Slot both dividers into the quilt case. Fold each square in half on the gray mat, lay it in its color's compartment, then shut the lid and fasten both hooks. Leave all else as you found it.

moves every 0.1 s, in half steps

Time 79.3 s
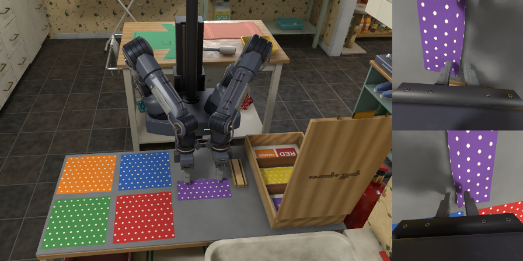C538 R496729466502599486511486402026e451626523 L527730469502599486489514598026e559627534

R500508504523500502500 L499508502523500502500
R499512502518500503500 L499512502518500503500
R498516499512500502500 L499516502512500502500
R500516500508500501500 L499516502506500500500
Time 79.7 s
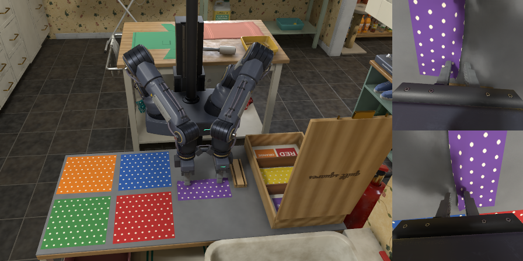C538 R496732466500600498511498401026e452632517 L526733469500600498489502599026e560632529

R499510502504500500500 L499512502504500500500
R499504502502500501500
hold
hold
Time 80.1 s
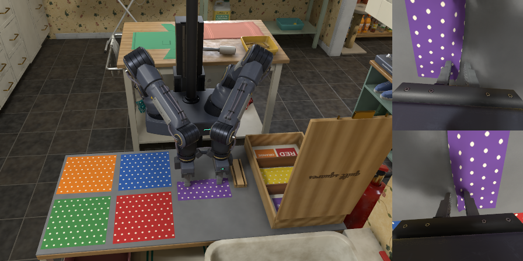C538 R496734466500600500511500401026e452633516 L526734469500600500489500599026e559634528

hold
hold
L502498501
R499498502
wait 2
R499498502500500500494 L499498502500500500494
hold
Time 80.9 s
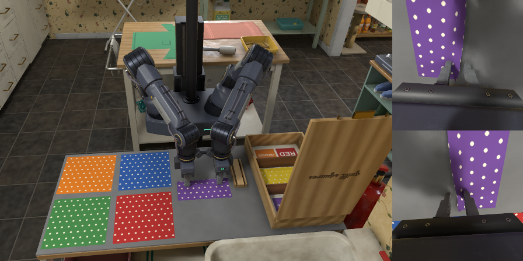C538 R496733466500600500511500401026e452633516 L527734469500600500489500599026e560634528

hold
hold
hold
hold
R500498500500500500494 L500498500500500500494
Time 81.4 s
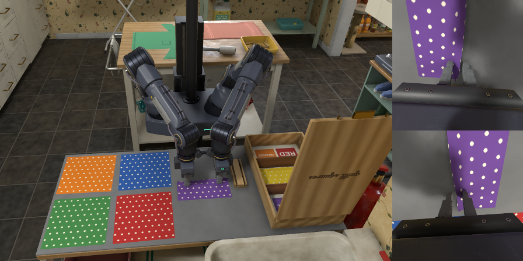C538 R496733466500600500511500401020e452633516 L527734469500600500489500599020e560634528

R501498498 L501498498
R501498498500500500486 L501498496500500500486
R501498496 L501500496
R501498496 L500500496
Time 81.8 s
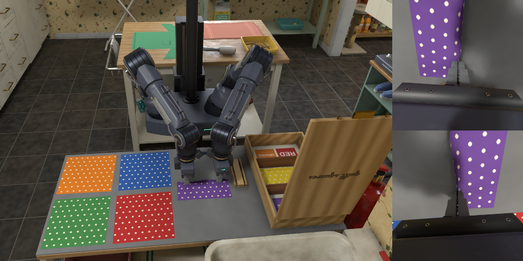C538 R496733465500600500511500401002e452634516 L527734468500600500489500599002e559634527

R500500496 L500498496
R500500496 L501498496
L501500498
R500498500
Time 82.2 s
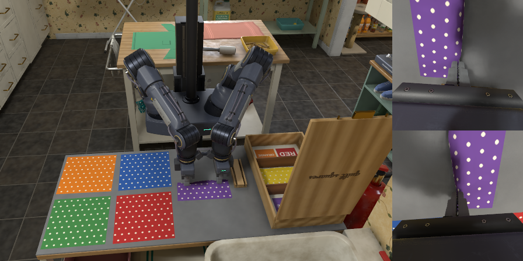C538 R496733463500600500511500401002e452634515 L527734467500600500489500599002e559635527

L500498500
hold
hold
hold
R500490500 L500490500
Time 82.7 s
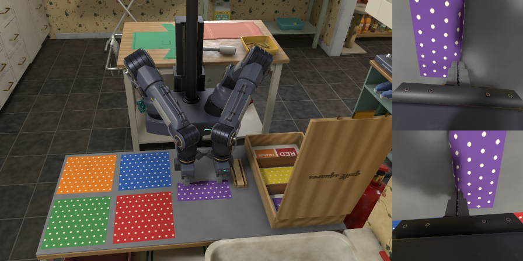C538 R496733463500600500511500401002e452634515 L527733467500600500489500599002e559635526

R501478496 L501478498
R503462493 L500462494
R502450490 L502452490
R504442489 L505442487
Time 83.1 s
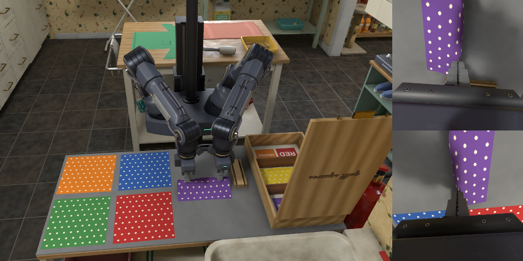C538 R496725461500600500511500401002e452633517 L527725465500600500489500599002e560633528

R508440486498500499500 L509440486498500499500
R512438485494500500500 L512438485494500500500
R515436482488500498500 L515436482489500500500
R517436483487500499500 L517436483487500499500
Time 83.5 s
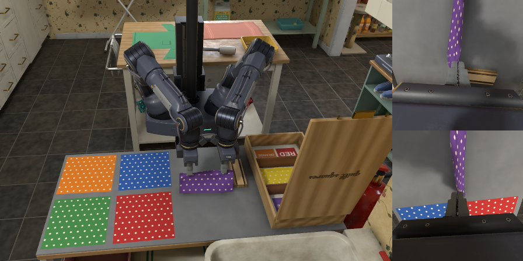C538 R499712458501600495511494401002e452630520 L530712461500600495489505599002e561629532

R516438485489500500500 L516438485488500498500
R516438485490500498500 L516440485490500498500
R516440485490500498500 L516438485490500498500
R516444487490500498500 L514442486490500498500
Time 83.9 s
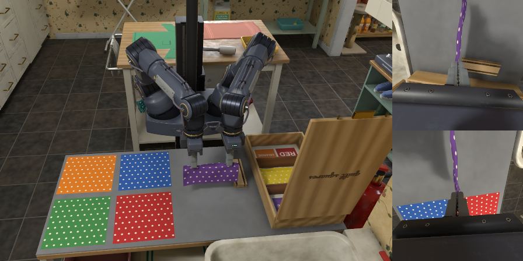C538 R503699454502599488511487401002e454627522 L534699458501599487489513599002e562626536

R513450488490500498500 L513448488490500498500
R510460491492500499500 L512462492
R508472495 L507474494496500500500
R503486497 L503486497
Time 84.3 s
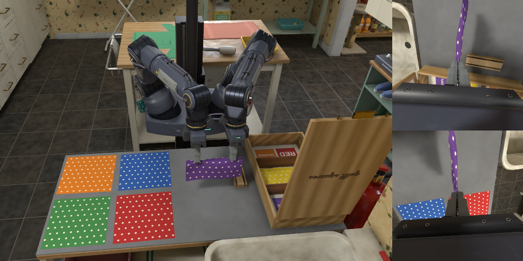C538 R505692452502599483511483402002e456626524 L536692456502599483489517598002e563624538

L502494501498500499500
hold
hold
hold
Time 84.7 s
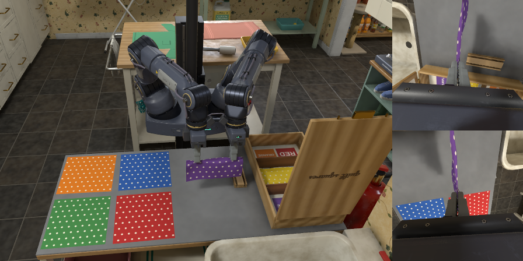C538 R505692452502599483511483402002e456626524 L536692455502598483489517598002e563624538

hold
hold
L499498502 B500501500
B500508500
B500521500
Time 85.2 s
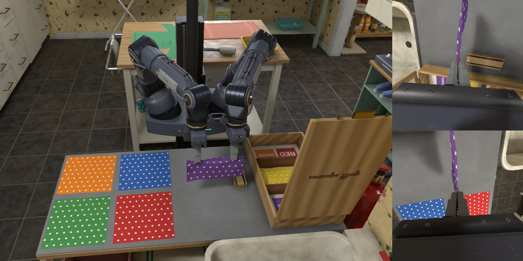C538 R506692452503599483511483402002e457626524 L537692456502598483489517598002e564624539

B500536500
B500548500
B499556500
B499560500
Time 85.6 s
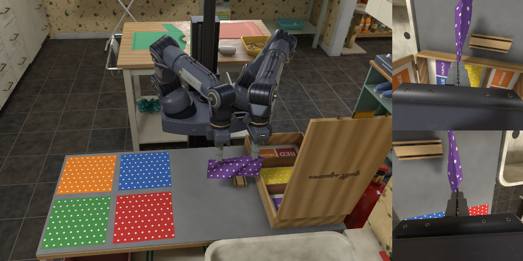C538 R524692454502599484511483402002e475626526 L555692457502598483489518598002e582624541

R503496503 B499563500
B500560501
B500552501
B500543500
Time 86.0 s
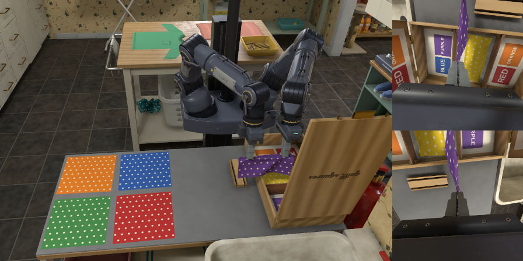C538 R550692457502599483511483402002e500626529 L581692461502598483489517598002e607624544

R493498502498500499500 B499530500
R493498502 B500516500
hold
hold
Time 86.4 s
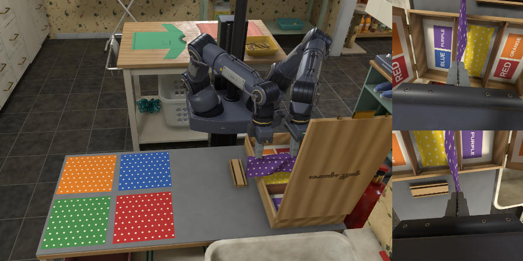C538 R557692458502598483511482402002e508626530 L588692461502598483489517598002e615624545

hold
hold
hold
hold
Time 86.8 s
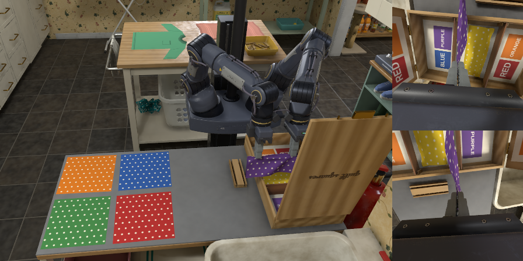C538 R557692458502598483511483402002e508626530 L588692462502598483489517598002e615624545

hold
hold
hold
R506498496498500499500 L506498496498500499500
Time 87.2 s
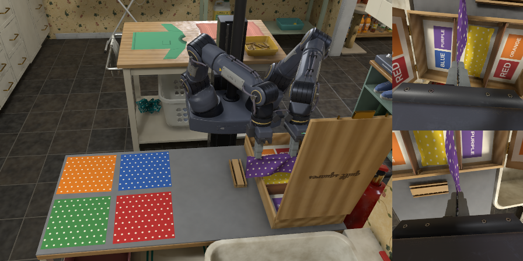C538 R557692458502598483511482402002e508626530 L588692461502598483489517598002e615624545

R514498486496500500500 L514498486496500500500
R524500475492500499500 L524500475492500499500
R534500466490500498500 L533500465490500498500
R539498459488500498500 L539498459488500498500
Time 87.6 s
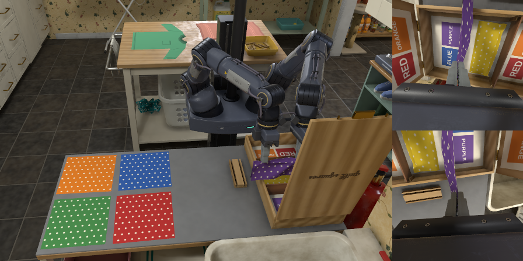C538 R563692452503597477511477403002e513629527 L594692455503597477489523597002e616625543

R541500456487500499500 L542498456485500499500
R542500456485500499500 L541498454485500499500
R542498456485500499500 L543498454485500499500
R541498456485500499500 L542498456487500499500
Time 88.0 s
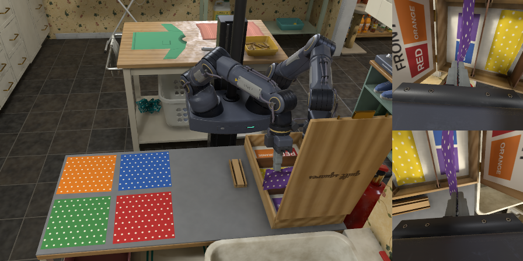C538 R571692443503595470511470405002e521635523 L602692446503595469489531594002e619628541

R541500454485500499500 L541500456485500499500
R541502454484500498500 L541502454484500498500
R539508455484500496500 L539506455484498496500
R531522465488500498500 L529522464490500498500
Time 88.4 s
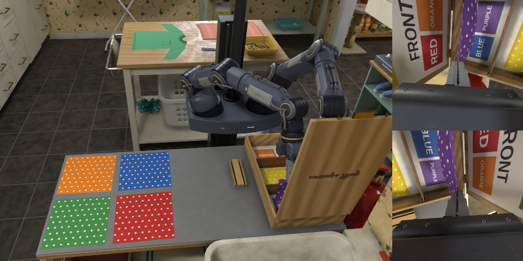C538 R581693432505591459510459409002e531645520 L612693435505591459490541590002e621632538

R521540472 L519540473
R510550480 L510552480
R503556482 L503554482
R498552482 L501550481
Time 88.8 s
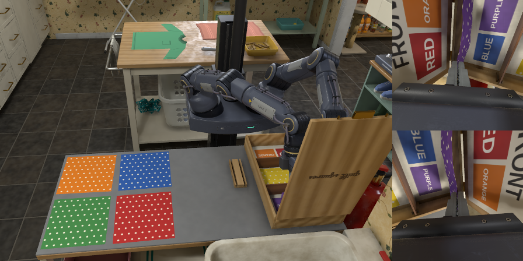C538 R583704427505591458510458410002e535653517 L614704430504591458490542590002e622637533

R499546480 L501544481
R500532483 L499532485
R499522491 L500522489
R499508497
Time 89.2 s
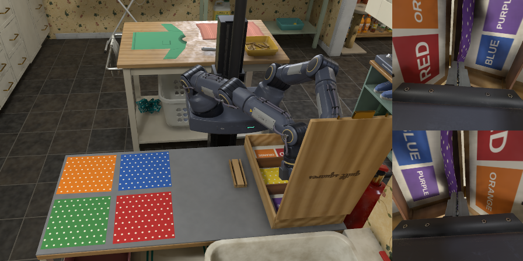C538 R584711424505591458510458410002e538661514 L614711427504591458490542590002e621643529

hold
hold
hold
hold
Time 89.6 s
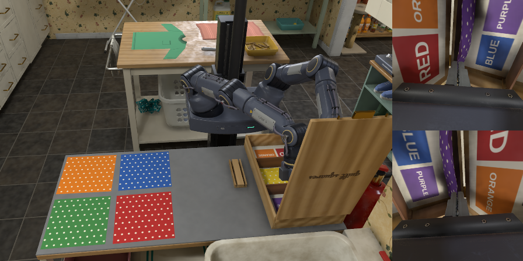C538 R584711423505591458510458410002e538662514 L615711427504591458490542590002e621643529

hold
R496498505
hold
hold
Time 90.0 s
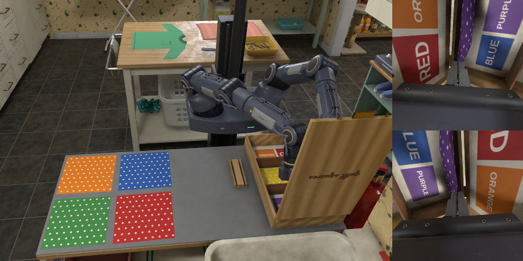C538 R584711423505591458510458410002e538662514 L614711427504591458490542590002e621643529

R499498504
hold
hold
hold
